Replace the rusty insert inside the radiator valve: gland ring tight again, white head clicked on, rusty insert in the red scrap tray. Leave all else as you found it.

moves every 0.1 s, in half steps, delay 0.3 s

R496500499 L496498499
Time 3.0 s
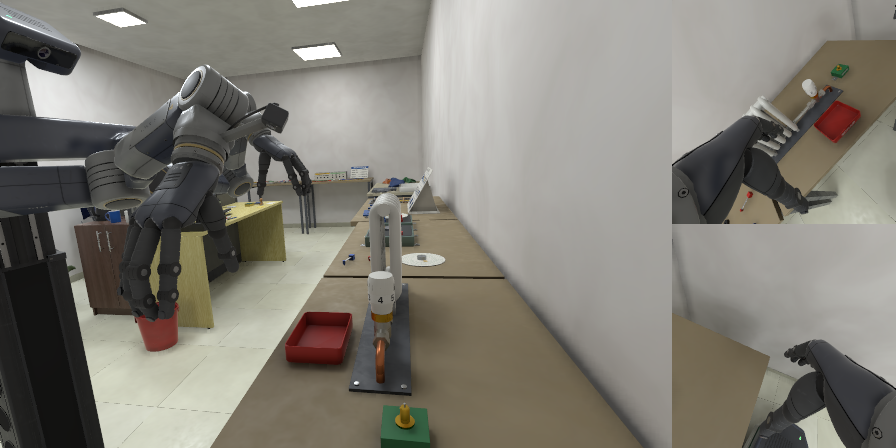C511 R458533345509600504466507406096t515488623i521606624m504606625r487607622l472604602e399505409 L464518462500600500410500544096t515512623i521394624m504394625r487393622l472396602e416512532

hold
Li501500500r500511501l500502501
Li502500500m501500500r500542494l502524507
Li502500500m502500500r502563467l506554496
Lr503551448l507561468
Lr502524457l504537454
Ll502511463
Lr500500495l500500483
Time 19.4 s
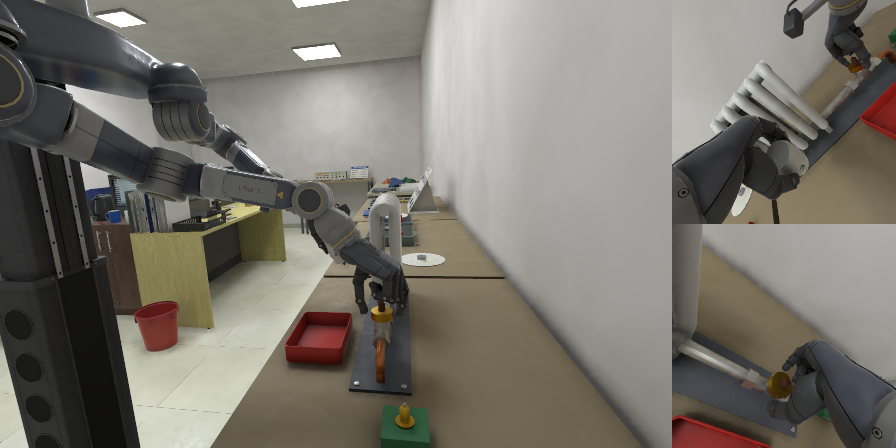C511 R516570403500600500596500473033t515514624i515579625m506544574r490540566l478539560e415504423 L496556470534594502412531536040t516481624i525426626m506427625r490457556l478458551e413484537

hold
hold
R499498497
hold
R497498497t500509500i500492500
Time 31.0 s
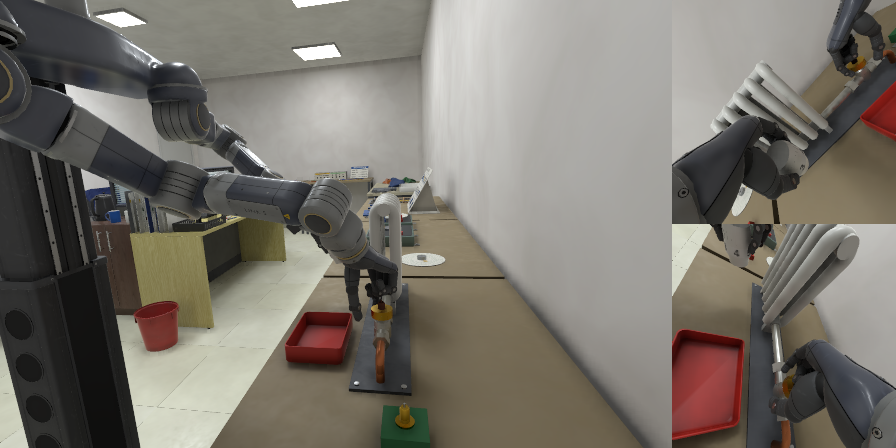C511 R512570407500600500565500576026t515519624i515575625m507544575r490540566l479539559e426511413 L495556470534594502412531536040t515481624i525426626m506427625r490457556l478458551e413484537

R533498470t490508499
R540498466t486511499
R537498465t484517499
R492498459t489520498e506500496
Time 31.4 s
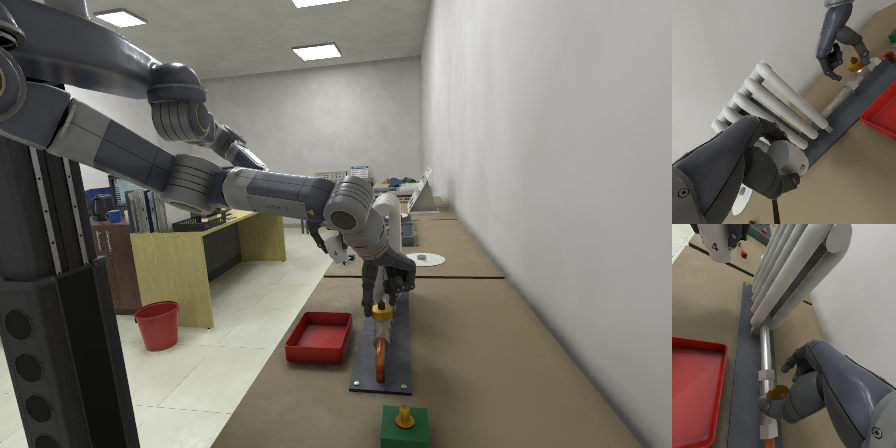C511 R518570407499600500565501576035t528509625i515575625m507544575r490540566l479539559e433509410 L495556471534594502412531536040t516481624i524426626m506426625r490457556l478458551e413484537

R444498449t498507499
R438496472t502498501
R454496504t504495501
R463500520i501496500
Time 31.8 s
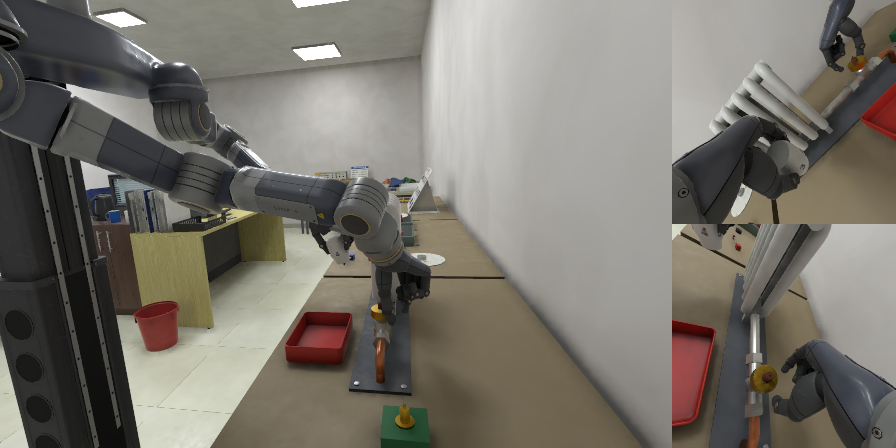C511 R521570397500600500565500576021t510524623i515575625m507544575r490540566l479539559e438508406 L496557470533594502412530536040t516481624i524426626m506426625r490457556l478458551e413484537

R461502530t502498500i503488500
R457500524t501499500i504482500
R464500523i504480499e477498517
R508500535i502482498
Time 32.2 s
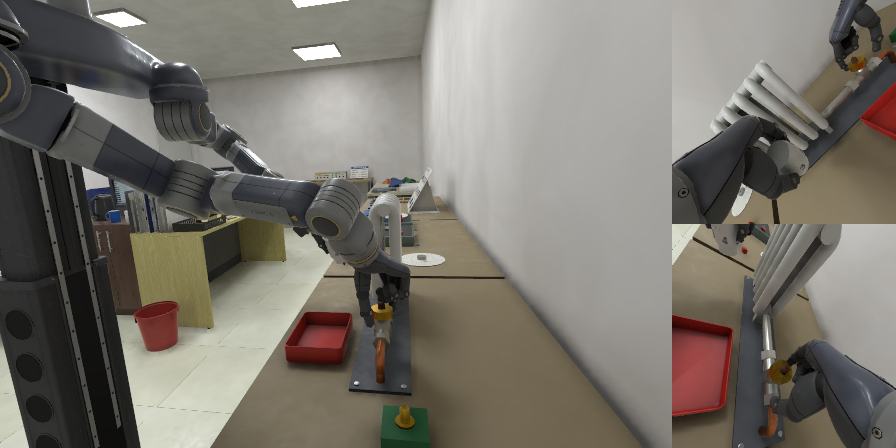C511 R513570399501600500566499575032t514520624i512589625m507544575r490540566l479539559e431511410 L496556470533594502412530536040t516481624i524426626m506426625r490457556l478458551e413484537

R553500547i500495499
R557500525i499504501
R538500495i498507501
R530498477
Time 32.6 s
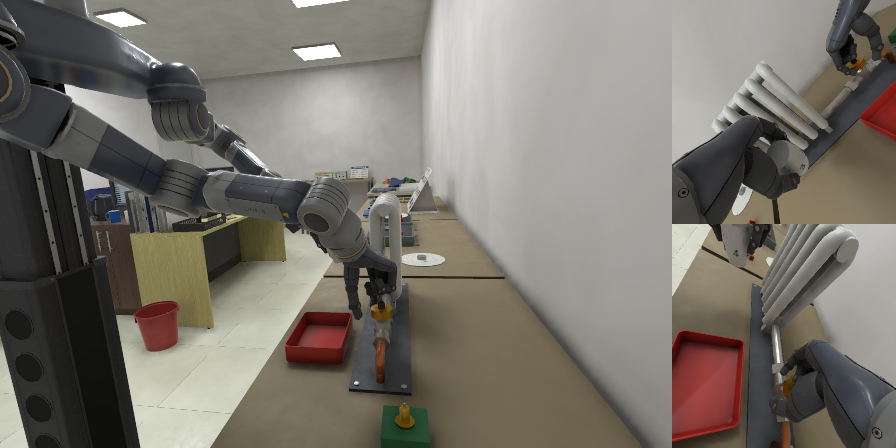C511 R511570407500600500565500576022t515519624i517568624m507544575r490540566l479539559e426511414 L495556470534594502412531536040t516481624i524426626m506427625r490457556l478458551e413484537

R531496469t490508499
R539498465t489510500i500501500
R536498467t488516499 Lt501473493
R491498460t490519498e505498498
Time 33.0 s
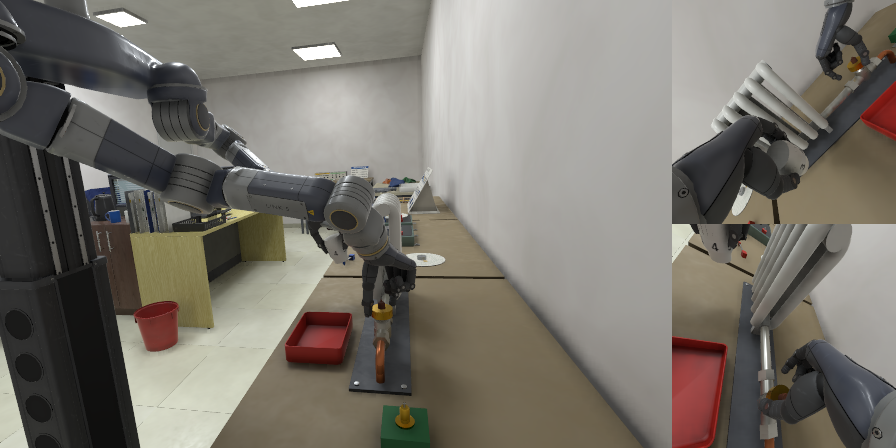C511 R518570407499600500565501576035t528509624i515574625m507544575r490540566l479539559e433509410 L495556471534594502412531536040t516481624i524426626m506426625r490457556l478458551e413484537

R444498449t495509499
R438496472t500499500
R456496505t503495501
R464500523t504495501
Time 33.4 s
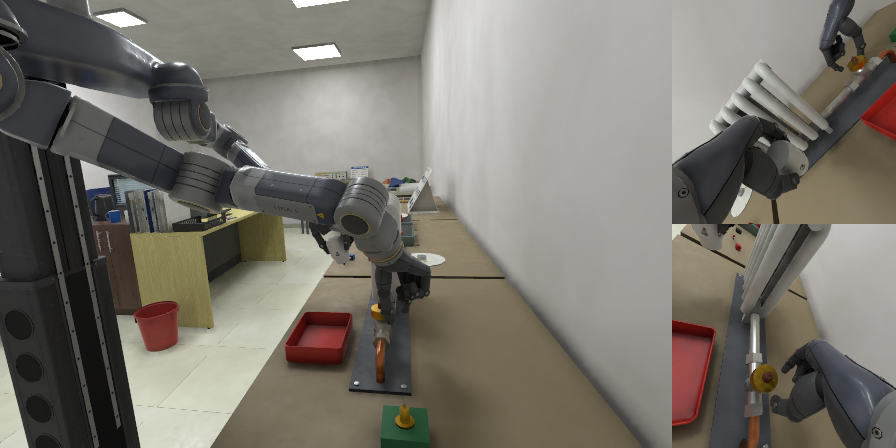C511 R521570397500600500565500576021t512523623i515574625m507544575r490540566l479539559e438508406 L497557470533594502412530536040t516481624i524426626m506426625r490457556l478458551e413484537

R459500530i503489500
R457500524t501499500i504483500
R464500523i504480499e477500517
R508500535i502482498e506486507
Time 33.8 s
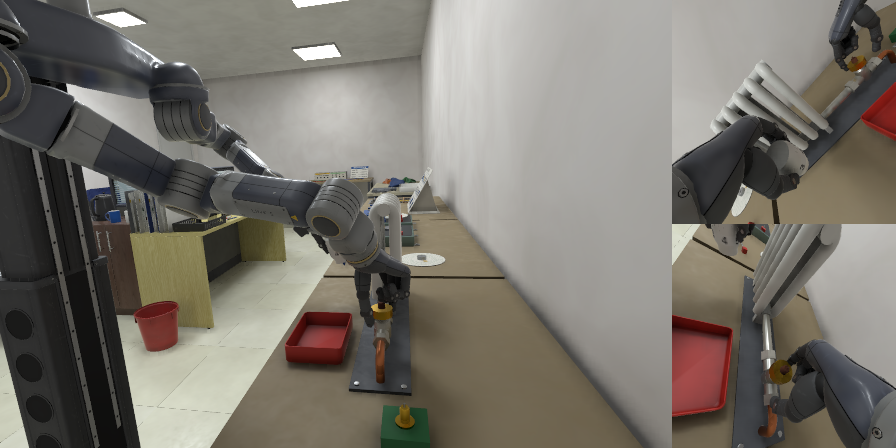C511 R513570399501600500566499575032t515520624i512589625m507544575r490540566l479539559e431511410 L496556470533594502412530536040t515481624i524426626m506426625r490457556l478458551e413484537

R553498547i500495499
R557500525i499504501
R538500495i499507501
R530498477
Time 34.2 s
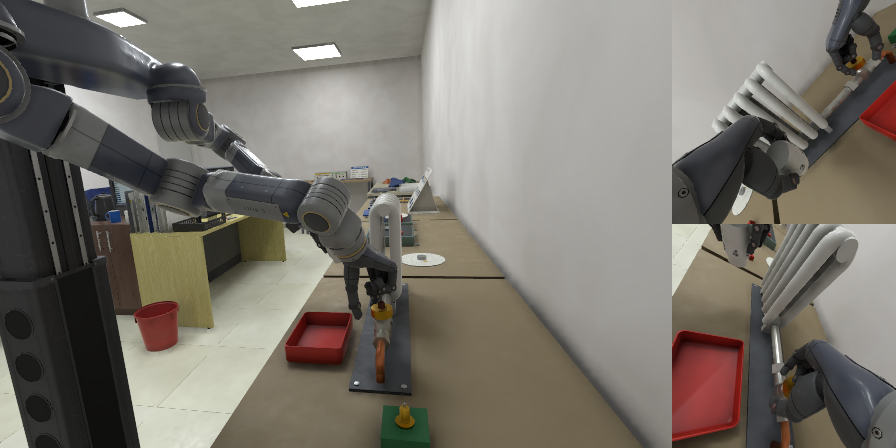C511 R511570407500600500565500576022t515519624i516568624m507544575r490540566l479539559e426510414 L495556470534594502412531536040t515481624i524426626m506426625r490457556l478458551e413484537

R530498471t490508500
R538498467t486511500
R536498467t484517499
R492500459t489520498e506500496
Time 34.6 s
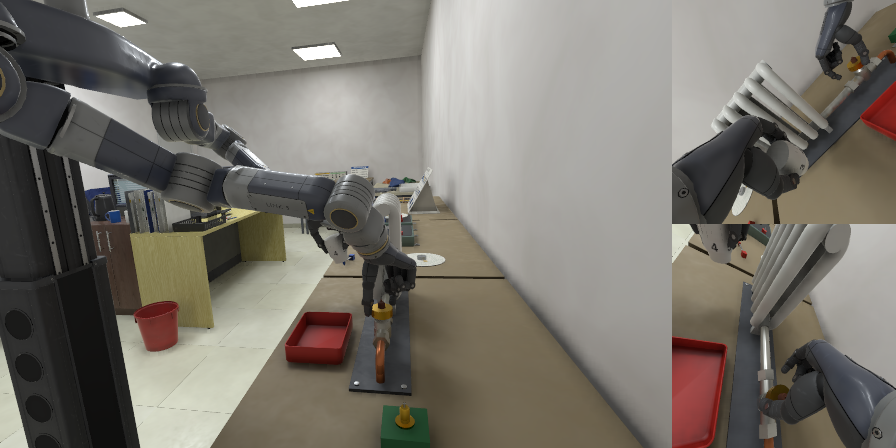C511 R519570406499600500565501576035t528509624i515574625m507544575r490540566l479539559e433508410 L495556471534594502412531536040t515481624i524426626m506426625r490457556l478458551e413484537

R444500449t498507499
R438496472t503498500
R454494504t505495501
R463500520t503495501
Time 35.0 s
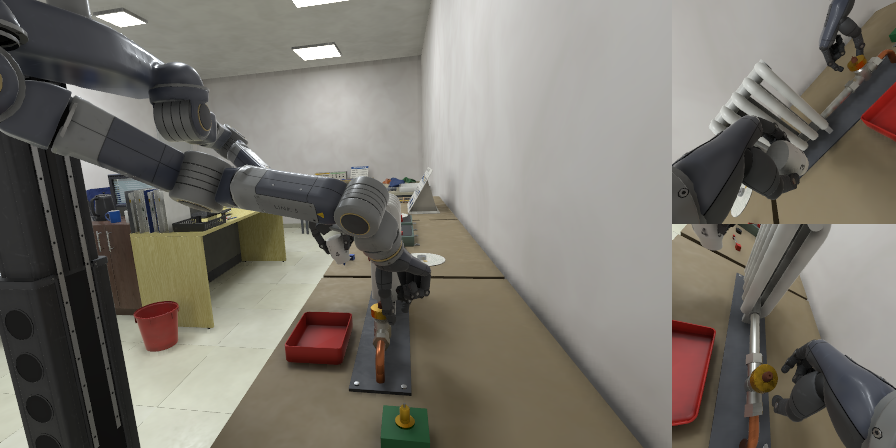C511 R521570397500600500565500576020t510524623i515575625m507544575r490540566l479539559e438508406 L497557470533594502412530536040t515481624i524426626m506426625r490457556l478458551e413484537

R463502525i503488500
R461500519i503482500
R468500518i502481499
R511500534i501486499e504486506
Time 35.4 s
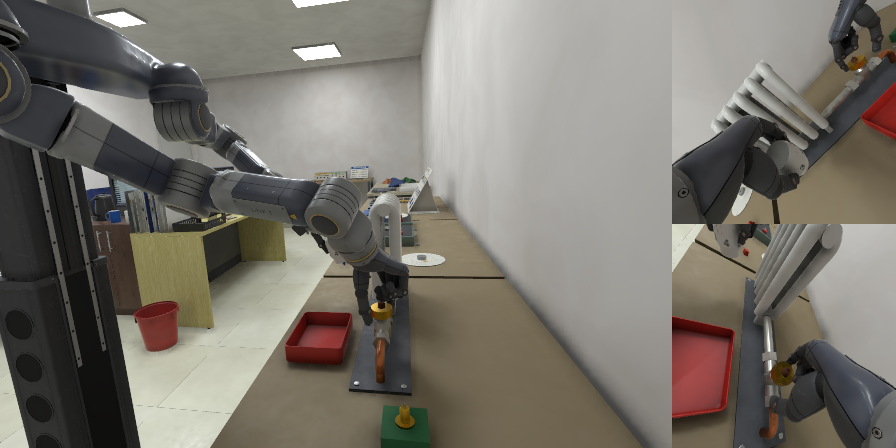C511 R512570399501600500565499576031t515520624i514588625m507544575r490540566l479539559e431511411 L496556471534594502412531536040t515481624i524426626m506426625r490457556l478458551e413484537

R554500550i500498500e536474494
R556500527i499505501
R536500494i499506501
R530496477i499504500
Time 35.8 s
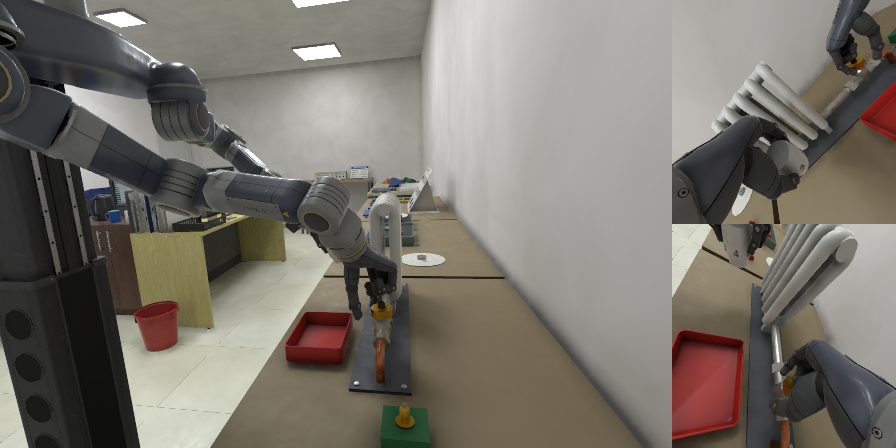C511 R511569406500600500565500576022t514519625i516568625m507544575r490540566l479539559e426510414 L495556470534594502412531536040t515481624i524426626m506426625r490457556l478458551e413484537

R533496470t490507499
R538498467t489512499
R531498473t491519498i500501500
R484500462t498514498
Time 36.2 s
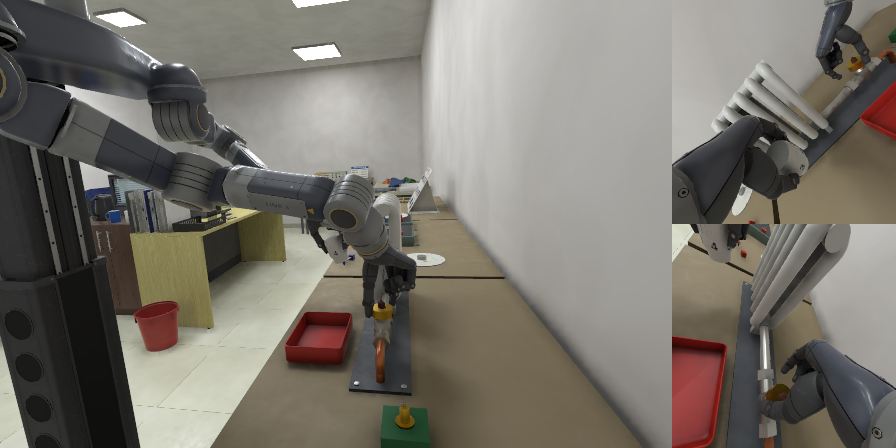C511 R519570406499600499565501576037t524507625i515574625m507544575r490540566l479539559e433508410 L495556471534594502412531536040t515481624i524426626m506426625r490457556l478458551e413484537

R441498448t501503500e475514514
R438496472t503497501
R456496503t503495501
R464500521
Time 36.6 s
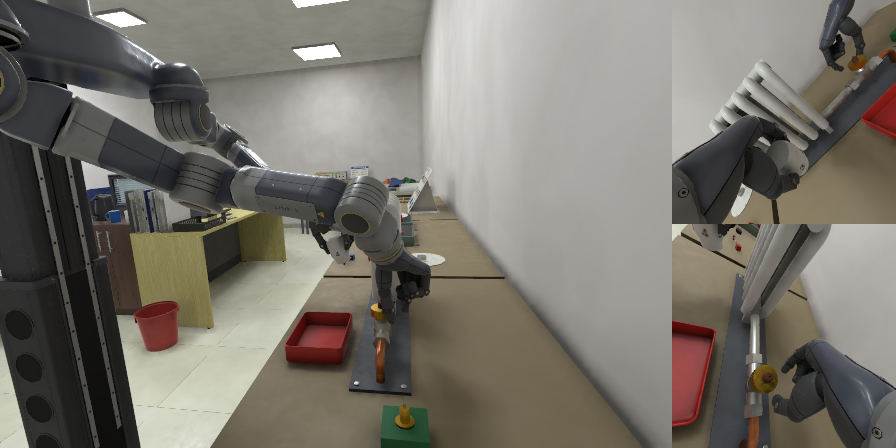C511 R521570398500600500565501576020t511524623i515575625m507544575r490540566l479539559e438508406 L496557470533594502412530536040t515481624i524426626m506426625r490457556l478458551e413484537

R463502525i503487500
R461502519i503482499
R464500516i502481499
R492500522i501486498
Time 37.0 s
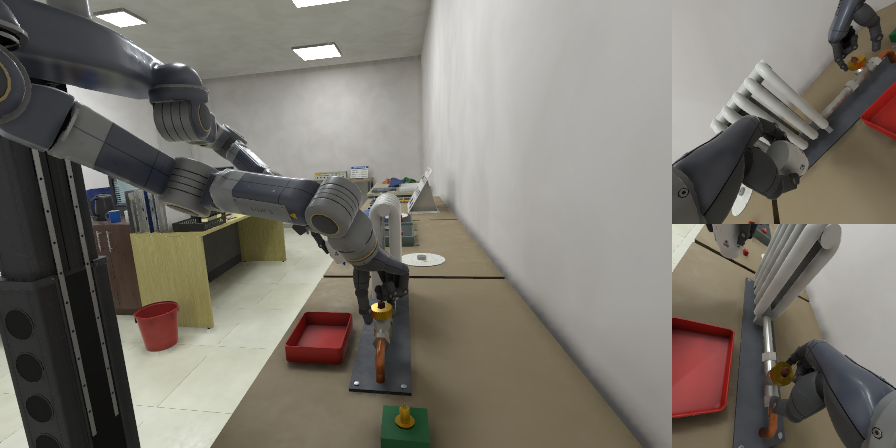C511 R512569399501600500565499576031t514520624i513588625m507544575r490540566l479539559e431510411 L496556470533594502412530536040t515481624i524426626m506426625r490457556l478458551e413484537

R522500527i500497500e515484501
R540500502i499505501
R543500478i499507501
R526498478
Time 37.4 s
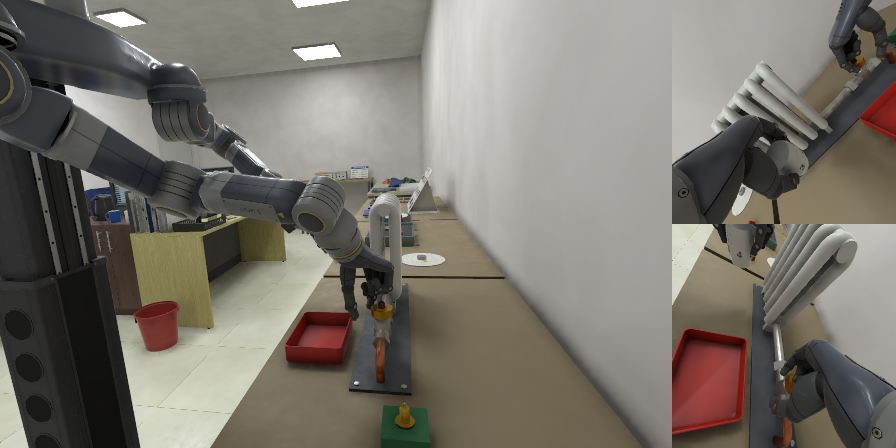C511 R508569405500600500565500576022t515519624i516568624m507544575r490540566l479539559e425511414 L495556470534594502412531536040t515481624i524426626m506426625r490457556l478458551e413484537

R506496489
hold
hold
Rt501504500i500496500
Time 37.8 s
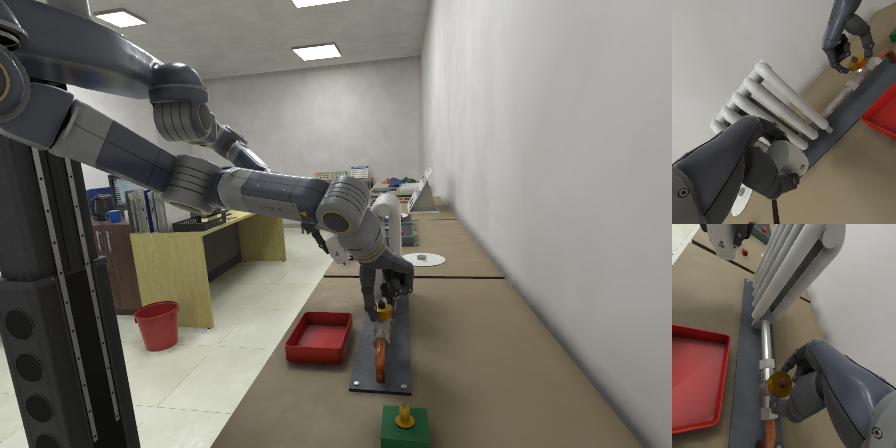C511 R516570402500600500565501576025t515519624i515574625m507544575r490540566l479539559e432509411 L496556470534594502412530536040t515481624i524426626m506426625r490457556l478458551e413484537

R498498499t501505500
Rt500505500i499496500
Rt500503500i500497500
R496496499t500509498i501491498m500500497r500500498l500501499
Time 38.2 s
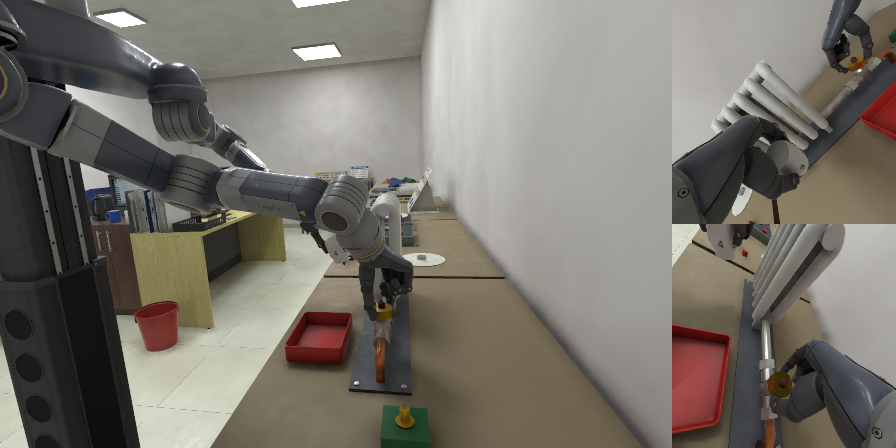C511 R516569402500600500565500576023t515521624i515573625m507544575r490540566l479539559e432509411 L495556470534594502412531536040t515481624i524426626m506426625r490457556l478458551e413484537

R497496497500494500500t501516496i502485496r500500497l501500497
R498496499500462500500t501517496i502483496m500500497l501501497
R498498499502426501500t501517496i502483496m500500497r500500497e562490448
R499498497502412501500m500500497r500500497l501500498
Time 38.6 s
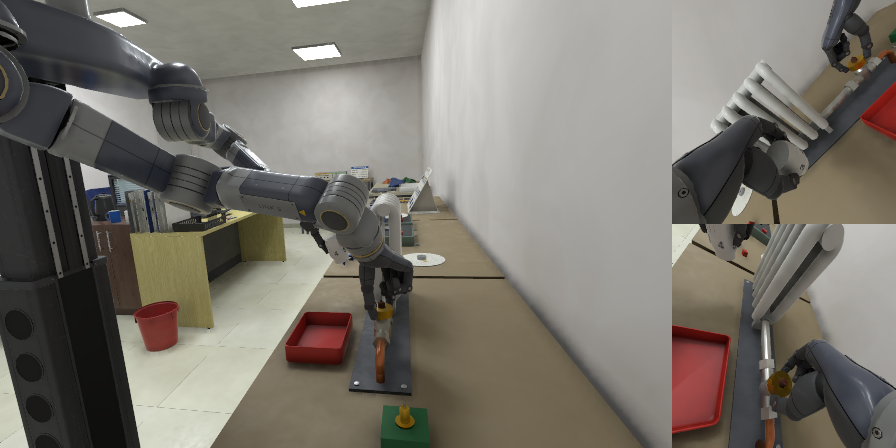C511 R516569402500600500565500576021t515522624i515572625m507544573r490540565l479539559e432509411 L495556470534594502412531536040t515481624i524426626m506426625r490457556l478458551e413484537

R501496498500416500500m500500497l500500498
R498490499500448500500m500500497r500500497l500500498
R496480499
R496468499m500500497r500501497l500501498
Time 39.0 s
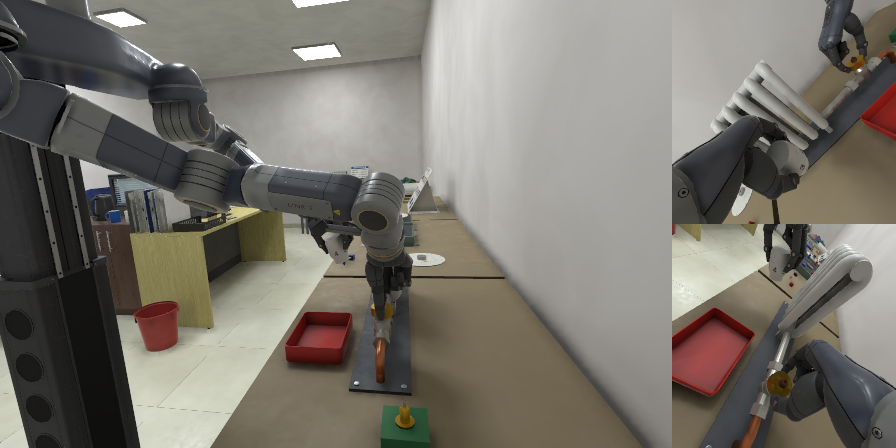C511 R516569402500600500516500599020t515523624i515571625m507544569r490540561l479539555e443507401 L496556470534594502412531536040t515481624i524426626m506426625r490457556l478458551e413484537

R498460499
R498464499t501517496m500500497l500501498
R496476499m500501498r499501499
R496488499
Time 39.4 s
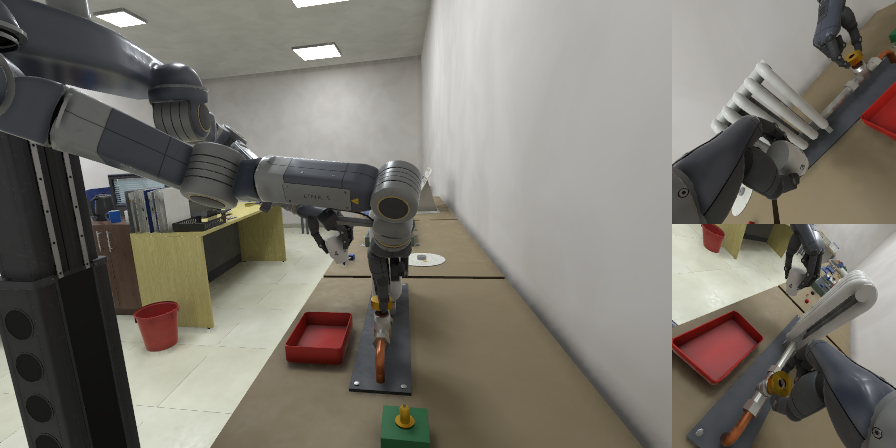C511 R516564402500600500501500600020t515523624i515571625m507544566r490541558l479540553e447505397 L495556470534594502412531536040t515481624i524426626m506426625r490457556l478458551e413484537

Re504490501
Rm500500499r500501499l500501499 Li499514496m499512496
hold
hold
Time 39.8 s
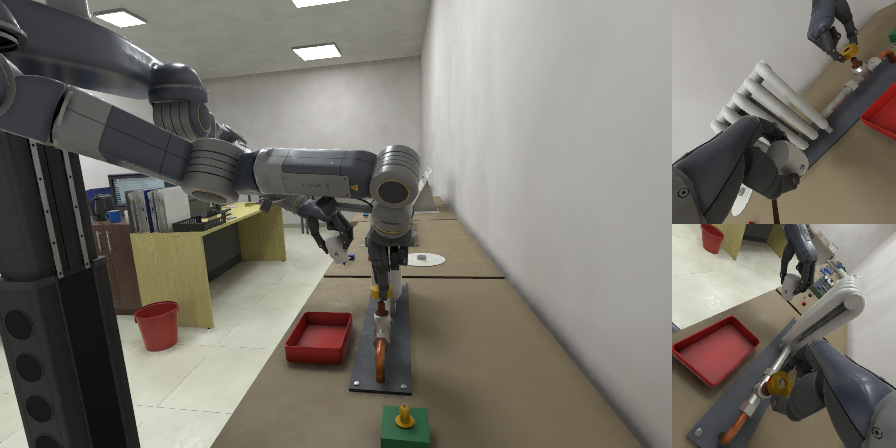C511 R516560402500600500501500600020t515523624i515571625m507545563r490542557l478541552e447504398 L496556470534594502412531536040t515481624i524426626m506426625r490457556l478458551e413484537

hold
R500500496
hold
hold
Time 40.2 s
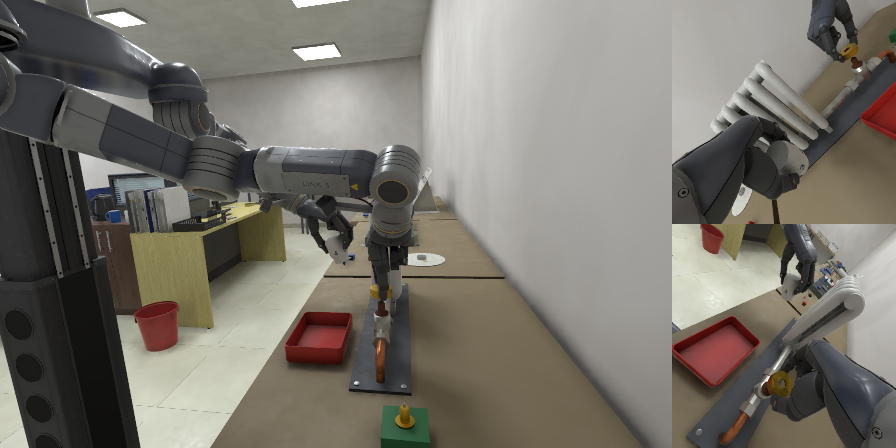C511 R516560402500600500501500600020t515523624i515571625m507545563r490542556l478542551e448502398 L496556470534594502412531536040t515481624i524426625m506427625r490457556l478458551e413484537

hold
R489500494500504500500
R481504487500510500500
R468508477500516500500
R456512469500524500500
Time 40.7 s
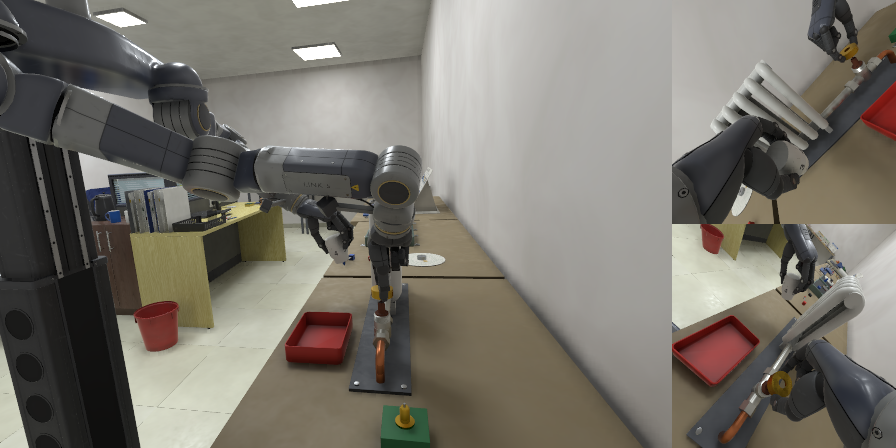C511 R516560402500600500502500600020t515523624i515571625m507545563r490542556l478542551e448503398 L496556470534594502412531536040t515481624i524426625m506427625r490457556l478458551e413484537

R448514463500530500500
R443516457500534500500
R441516457500534500500e454524526
R441518457500534500500e457518524
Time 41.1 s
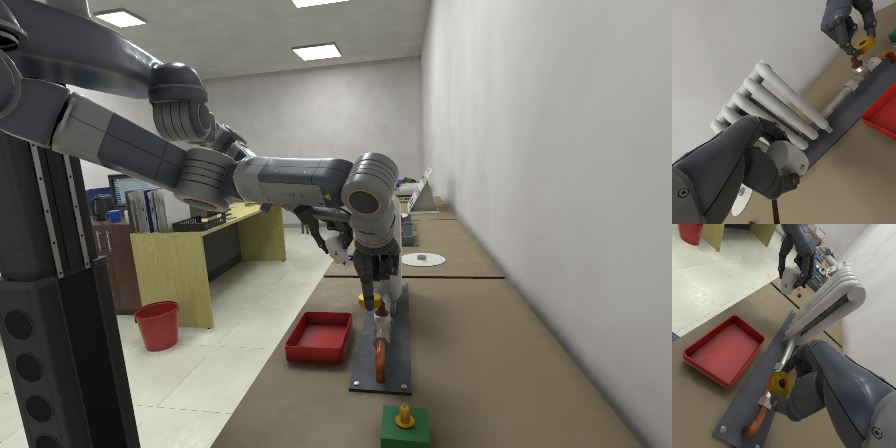C511 R509562396500600500517500599020t515523624i515571625m507545563r490542556l478542551e442507402 L496556470534594502412531536040t515481624i524426625m506427625r490457556l478458551e413484537

R443522457500534500500e458518521
R447526459500532500500
R452540463499528502500
R457554467499524502500
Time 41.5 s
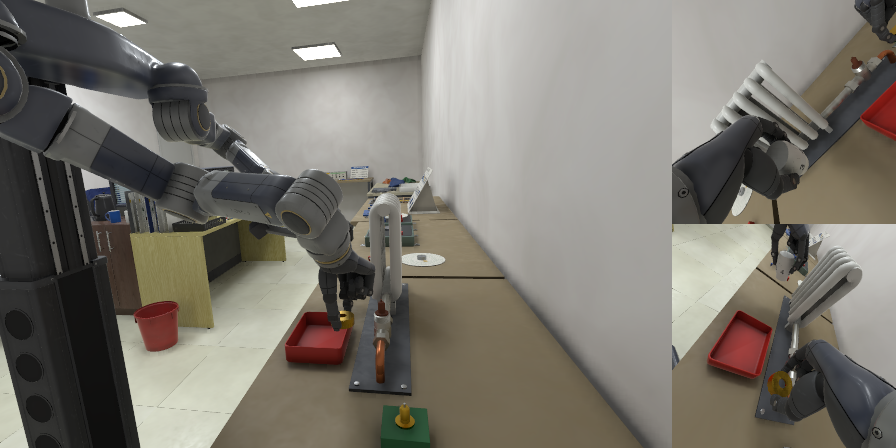C511 R496567387500600500542500591020t515523624i515571625m507545563r490542556l478542551e431513409 L495556470534594502412531536040t515481624i524426625m506427625r490457556l478458551e413484537

R467566475500520500500e473520498
R477570483500514500500e480518497
R485560490500508500500e486516493
R489544494e492512493
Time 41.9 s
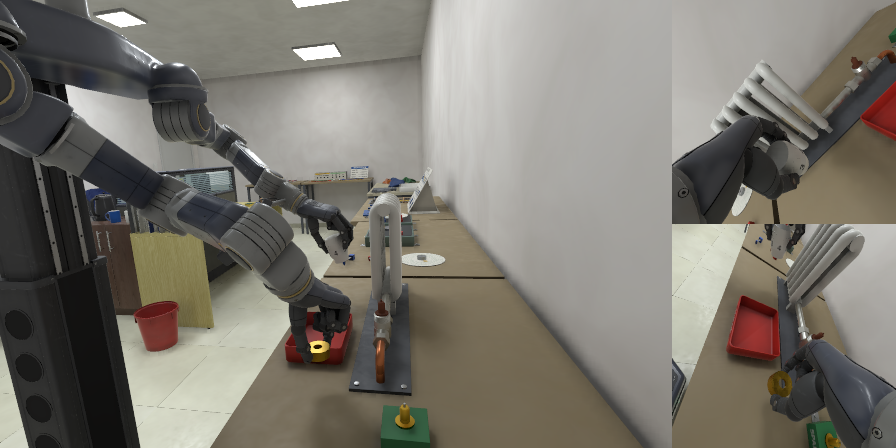C511 R486577380500600500560500580020t514523624i515571625m507545563r490542556l478542551e422518411 L495556470534594502412531536040t515481624i524426625m506427625r490457556l478458551e413484537

R495528496
R497514497
R496504499
hold
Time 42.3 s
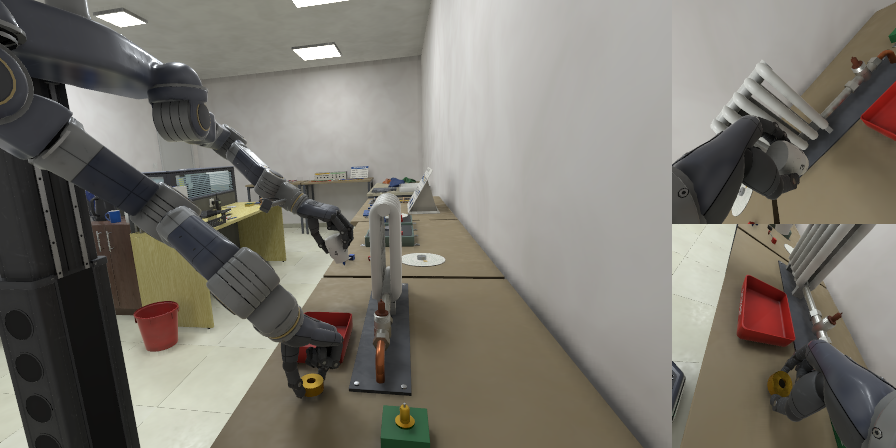C511 R483589378500600500565500576020t514523624i515571625m507545563r490542556l478542551e419521409 L496556470534594502412531536040t515481624i524426625m506427625r490457556l478458551e413484537

R498502499
hold
R498502499500502500500t502513497i502488497
Rt500504499i500496499
Rt500499500i500501500
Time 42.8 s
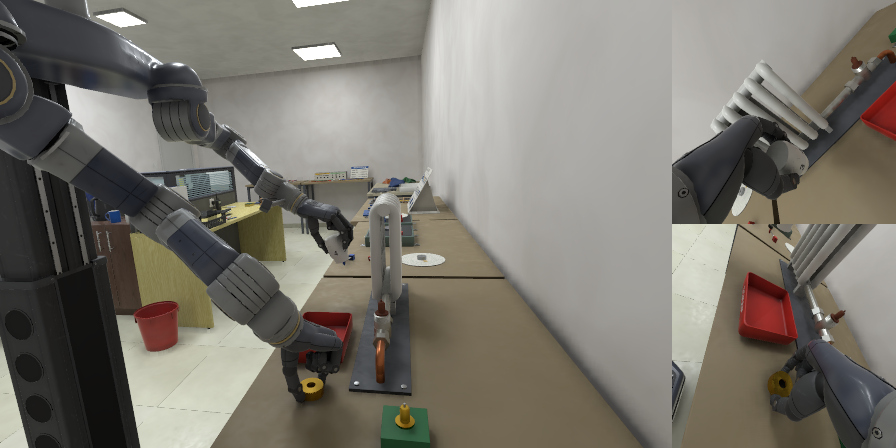C511 R483590378500600500565500576020t515523624i515571625m507545563r490542556l478542551e419522409 L495556470534594502412531536040t515481624i524426625m506427625r490457556l478458551e413484537

Rt500498500i500502500
Rt500497500i500503500
Rt500497500i500503500
Rt500497500i500503500
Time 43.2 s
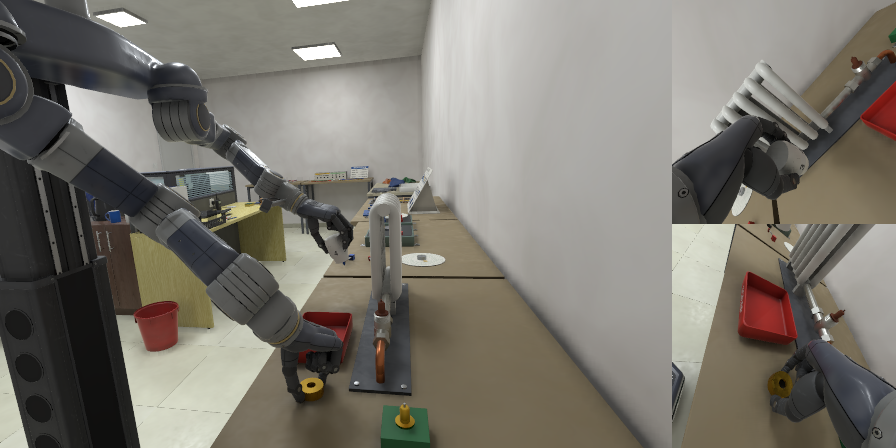C511 R483590378500600500565500576022t514521624i515572625m507545563r490542556l478542551e419522409 L495556470534594502412531536040t515481624i524426625m506427625r490457556l478458551e413484537

Ri500503500
R498500499t500497500
R498492499i500503501
R498478499
R507456505500504500500i500500501m500499504r500500503l500499503
R517440513500510500500i500499500m500499506r500499504e506470524
R530428524500518500500t501500501m500500507r500497504l501498506e506456534
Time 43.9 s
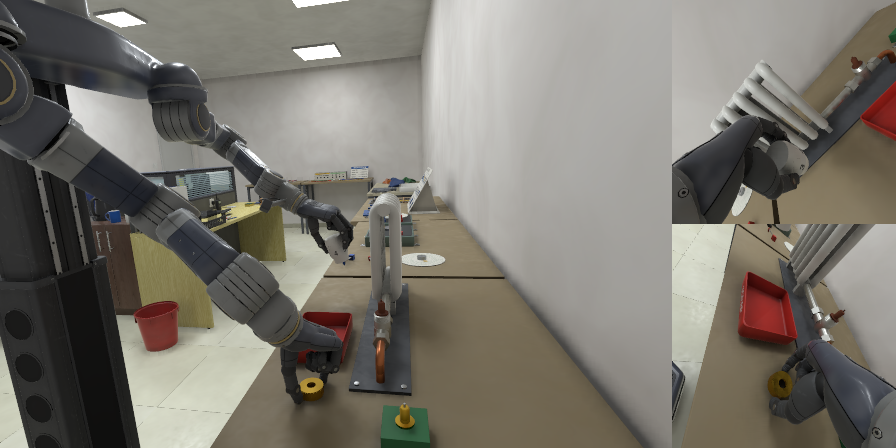C511 R483590378500600500565500576028t514517624i515576625m507545563r490542556l478542551e419522409 L496556470534594502412531536040t515481624i524426625m506427625r490457556l478458551e413484537

R543422533500526500500m500500506r500499505l500499504e505448538
R553426541500530500500m500500505l500500503e503444537
R558436545500532500500m499500504r500500504l500500502e503444533
R567454551500532500500r500500502e504452525
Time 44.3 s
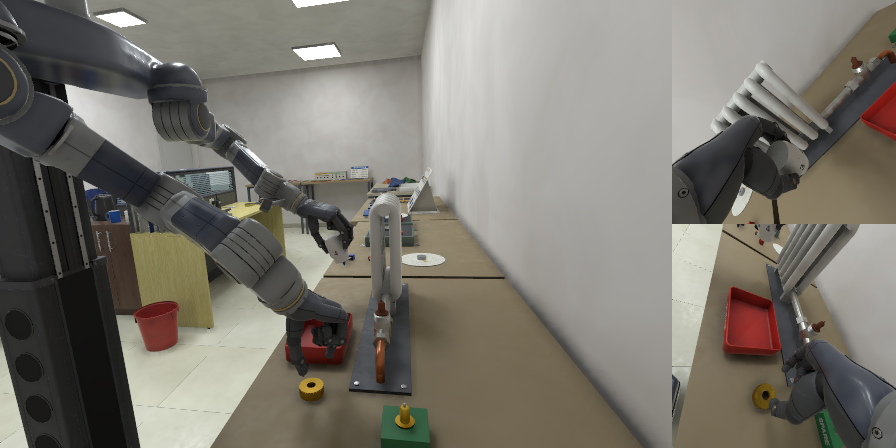C511 R488578381500600500571500570028t514517624i515576626m507544568r490541560l478540554e420516414 L495556470534594502412531536040t515481624i524426625m506427625r490457556l478458551e413484537

R573472555501530498500m500500501r500500502e506460517
R571488554501528498500l501500501e508468512
R562502547498526499500r500500501e511480504
R539516532498518499500e507494498
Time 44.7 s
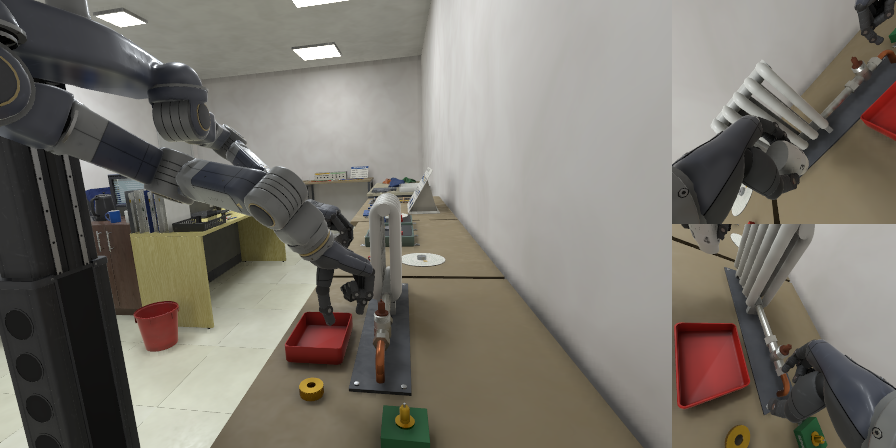C511 R501564391499600500586500551028t515517625i515576625m506544574r490540565l478540558e421504421 L495556470534594502412531536040t515481624i524426625m506427625r490457556l478458551e413484537

R518524515501508498500l500499501
R505522504
R498516499
R497508497
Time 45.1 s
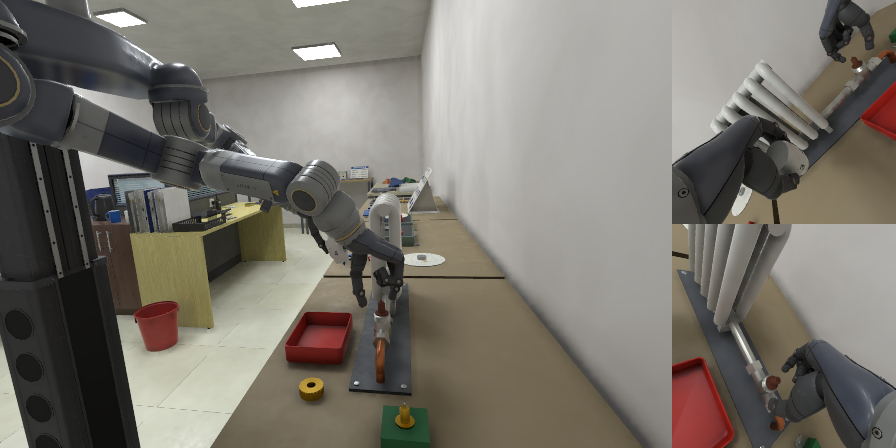C511 R515564402499600499594501535028t515517625i515576625m506544574r490540566l479540559e423499422 L496556470534594502412531536040t515481624i524426625m506427625r490457556l478458551e413484537

R496504499
hold
hold
hold
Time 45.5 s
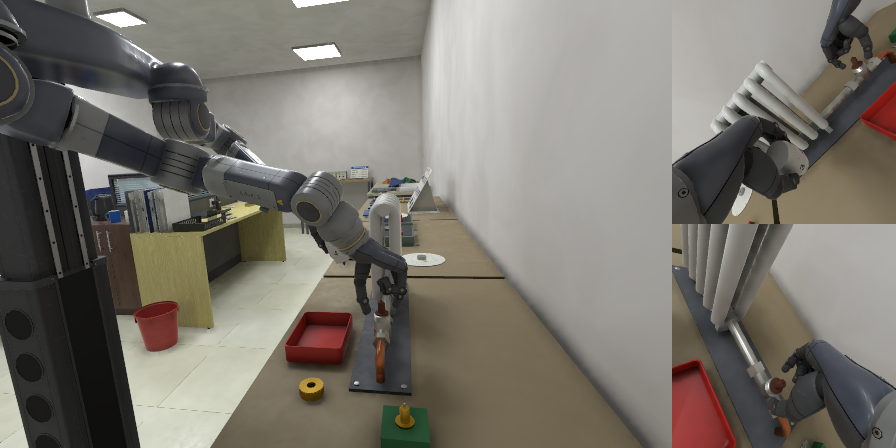C511 R516568402500600500594500534028t515517625i515576625m506544574r490540566l478539560e423501421 L495556470534594502412531536040t515481624i524426625m506427625r490457556l478458551e413484537

R497500497t500505500i500496500
Rt500513500i500488500
R497500497t500513500i500488500
R497500497t500513500i501487500
Rt501505498i501494498
